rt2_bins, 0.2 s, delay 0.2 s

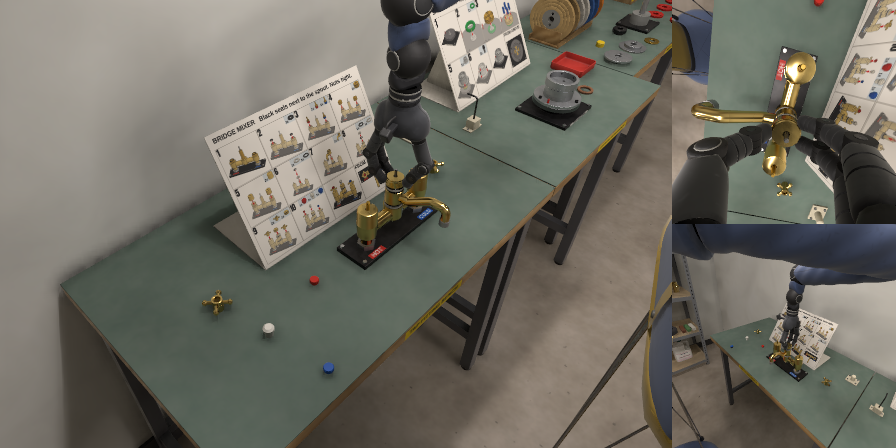R 613 -324 157, 0 0 -100, 100 -9 0, 30, tips 0 -26 176, 15 26 178, -15 26 178. Camera 313 507 844, 34 -64 -69, -88 -47 0

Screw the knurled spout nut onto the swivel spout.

0 128 128 127 128 128 128 230 128 125 129 128 131 129 128 131 129
